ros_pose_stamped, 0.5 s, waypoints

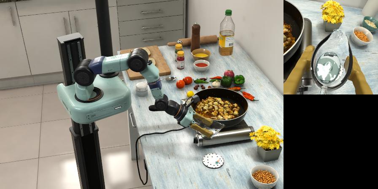R 343 394 142, 48 70 -53, 82 -57 0, 61. Camera 1400 -407 1173, -75 36 -55, 46 89 -4
pose: {position: {x: 0.3435, y: 0.3940, z: 0.1425}, orientation: {x: -0.775, y: -0.406, z: -0.429, w: 0.224}}
gripper: {position: 0.0614}

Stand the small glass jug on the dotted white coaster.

pose: {position: {x: 0.3881, y: 0.3919, z: 0.0823}, orientation: {x: -0.791, y: -0.371, z: -0.440, w: 0.207}}
gripper: {position: 0.0520}
